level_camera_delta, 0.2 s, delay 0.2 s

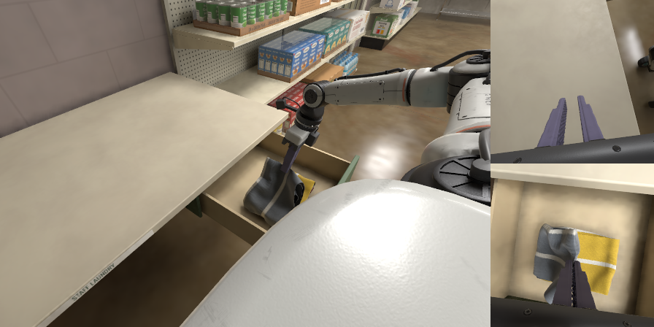R 131 521 560, -20 98 2, 59 10 80, 3. L -545 394 158, 19 91 36, 80 7 -59, 22. Base. Head -52 42. Camera 1332, 0 67 74, 100 0 0

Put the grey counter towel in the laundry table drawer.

R512520516498500502497 L500500500 B500500500
